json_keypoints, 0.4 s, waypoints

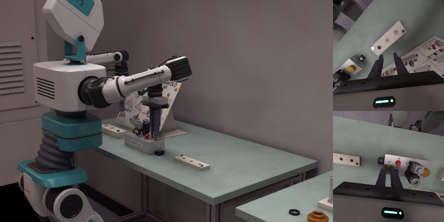R 359 -168 912, 0 0 -100, -3 100 0, 14. L 412 180 956, 0 0 -100, 52 85 0, 38. Base. Camera -839 -1777 1462, 60 77 -22, 79 -62 0
{"right": {"points": [358.8, -168.6, 1032.4, 359.0, -185.5, 912.4, 358.1, -151.1, 912.5]}, "left": {"points": [412.4, 179.9, 1076.2, 427.6, 205.0, 956.3, 397.1, 155.4, 956.2]}, "base": [0.0, 0.0, 0.000]}

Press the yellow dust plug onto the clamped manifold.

{"right": {"points": [359.5, -169.1, 1025.4, 359.8, -179.1, 905.4, 359.2, -158.7, 905.4]}, "left": {"points": [412.3, 180.0, 1076.2, 427.6, 205.1, 956.2, 397.0, 155.4, 956.1]}, "base": [0.1, 0.1, 0.000]}
